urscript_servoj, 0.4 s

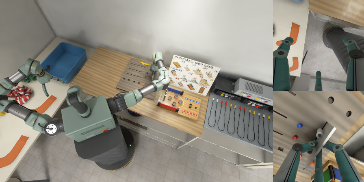R joints 34 83 -38 74 -126 103 -91, 362 -665 77, 0 0 -100, -68 -73 0, 1, tips 0 -11 146, 7 5 145, -5 5 146. L joints 120 47 -93 115 -105 122 -62, 399 212 329, 0 0 -100, 0 -100 0, 142, tips 0 82 147, 71 -41 147, -71 -41 147. Torso joints 430. Base. Camera -377 -165 1277, 45 -18 -87, -38 -92 0
servoj([0.6007, 1.4573, -0.6571, 1.2942, -2.2069, 1.7985, -1.5912]) # right
rq_move(252) # right
set_thumb([0.000, -0.011, 0.146]) # right
set_index([0.007, 0.005, 0.145]) # right
set_middle([-0.005, 0.005, 0.146]) # right
servoj([2.1021, 0.8139, -1.6204, 2.0077, -1.8294, 2.1274, -1.0828]) # left
rq_move(0) # left
set_thumb([0.000, 0.082, 0.147]) # left
set_index([0.071, -0.041, 0.147]) # left
set_middle([-0.071, -0.041, 0.147]) # left
set_torso([0.430])
set_base([0.000, 0.000, 0.0000])

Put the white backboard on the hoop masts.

servoj([0.6147, 1.4626, -0.6571, 1.2985, -2.2161, 1.8197, -1.6007]) # right
rq_move(255) # right
set_thumb([0.000, 0.003, 0.139]) # right
set_index([-0.003, -0.005, 0.138]) # right
set_middle([0.006, -0.008, 0.137]) # right
set_base([0.000, 0.000, 0.0002])
